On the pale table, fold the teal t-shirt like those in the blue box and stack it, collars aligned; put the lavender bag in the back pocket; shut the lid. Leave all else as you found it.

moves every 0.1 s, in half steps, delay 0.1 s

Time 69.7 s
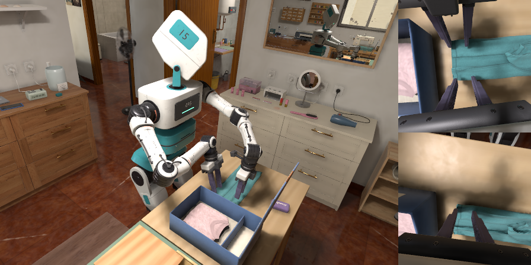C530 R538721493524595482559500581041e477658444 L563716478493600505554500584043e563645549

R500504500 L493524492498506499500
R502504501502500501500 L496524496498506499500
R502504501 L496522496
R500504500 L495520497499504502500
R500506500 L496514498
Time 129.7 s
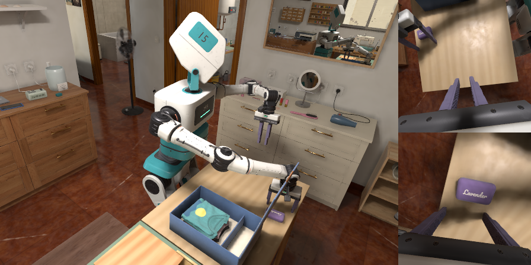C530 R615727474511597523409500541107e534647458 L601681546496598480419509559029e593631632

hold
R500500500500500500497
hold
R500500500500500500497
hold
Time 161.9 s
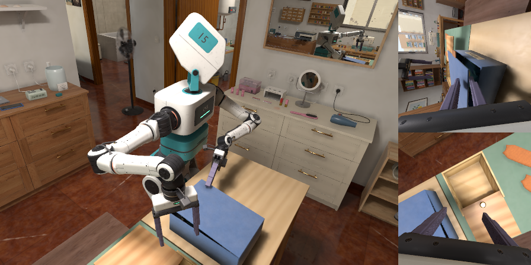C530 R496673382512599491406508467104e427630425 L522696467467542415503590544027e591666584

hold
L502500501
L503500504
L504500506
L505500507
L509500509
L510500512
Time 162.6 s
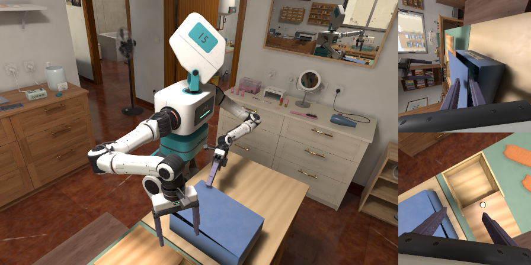C530 R496673382512599491406508467104e427630425 L523696468467542415503590544027e592665586

L509500513
L509500513499502497500
L509502513
L509502513500500500500
L511500514
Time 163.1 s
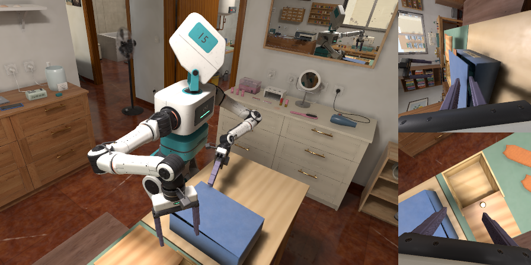C530 R496673382512599491406508467104e427630425 L526696472467542415504590543027e593664589

L511500514
L511500514
L511500514
L511500514
L509500513
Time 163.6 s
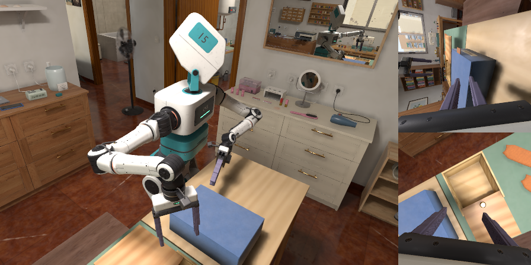C530 R496673382512599491406508467104e427630425 L529696476467542415504590543027e594661595

L507500513
L508500511
L509500509
L507500508
L505502507
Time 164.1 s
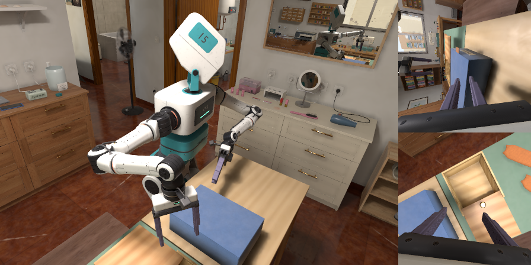C530 R496673382512599491406508467104e427630425 L531696479467542415504590543027e595660598

hold
L501500503
hold
hold
hold
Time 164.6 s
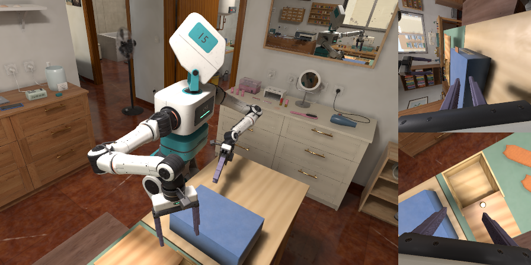C530 R496673382512599491406508467104e427630425 L532696480467542415504590543027e595659600

L507494504503500499508
L516488508504500497519
L523482512507500495500
L528478516508500493534
L533476519510500494500
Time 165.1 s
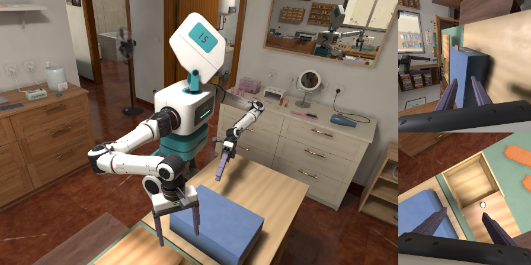C530 R496673382512599491406508467104e427630425 L536693482469546417507588547052e597653600

L537474521510500494517
L540470522511500492500
L540468522513500491517
L542466523513500491500
L542468523513500491514
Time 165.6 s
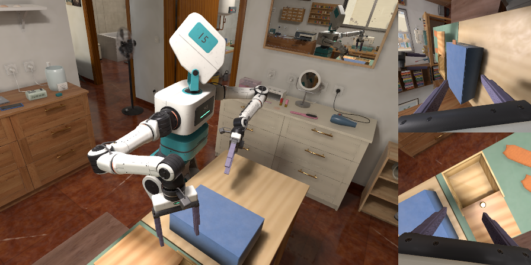C530 R496673382512599491406508467104e427630425 L547685488473557423513582556095e601630604

L540470522511500492500
L538472521511500492512e477402511
L535474520511500492500e476416508
L530476515510500494507
L524482514507500495500
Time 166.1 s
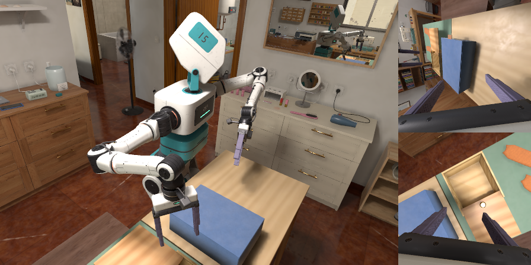C530 R496673382512599491406508467104e427629425 L557676494478567429519575564128e596604608

L519486512506500496500
L511492505
L502498501
hold
hold
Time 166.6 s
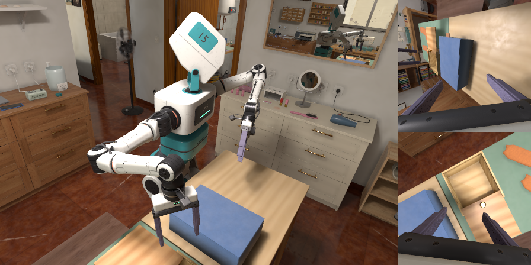C530 R496673382512599491406508467104e427629425 L561674496479570431520572567128e594601610

hold
hold
hold
hold
hold
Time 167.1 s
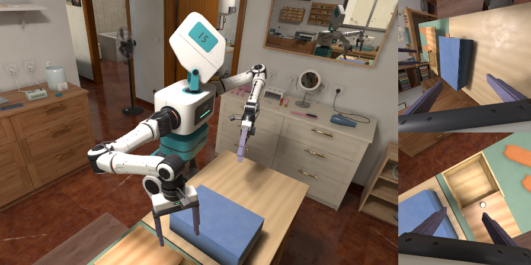C530 R496673382512599491406508467104e427629425 L561674496479570431520572567128e594601610

hold
hold
hold
hold
hold
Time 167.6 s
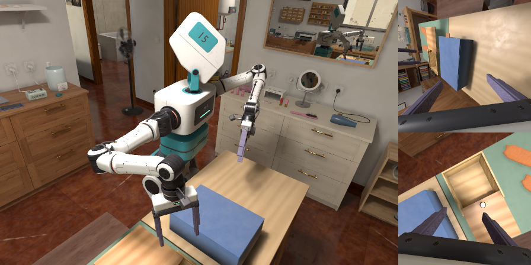C530 R496673382512599491406508467104e427629425 L561674496479570431520572567128e594601610

done
